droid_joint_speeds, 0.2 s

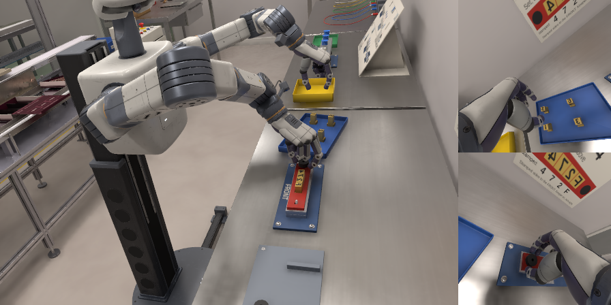R joints 117 23 -121 116 67 -76 116, 524 -84 55, 2 -2 -100, 94 -33 3, 32, tips 15 23 124, 24 70 126, 6 71 126, -10 41 65, -21 40 58. L joints 100 51 -83 116 68 -85 65, 541 177 161, 0 0 -100, -100 1 0, 22, tips 15 -21 124, 15 -73 125, 6 -43 74, -10 -40 66, -21 -39 60. Torso joints 653. Base. Camera 639 -942 612, -30 81 -51, 95 27 -14

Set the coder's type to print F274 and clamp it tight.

[0.07, 0.63, -0.14, 0.23, -0.44, 1.26, -1.81, 0.66, 0.000, 0.000, 0.000, 0.000, 0.000, 0.000, 0.000, 0.000, 0.000, 0.000, -0.005, 0.002, 0.000, 0.000, 0.000, 0.01, 0.00, 0.00, 0.00, 0.01, -0.01, 0.00, 0.77, 0.000, 0.000, 0.000, 0.000, 0.000, 0.000, 0.000, 0.000, 0.000, 0.000, 0.000, 0.000, 0.000, 0.000, 0.000, -0.003, 0.000, 0.000, 0.00]
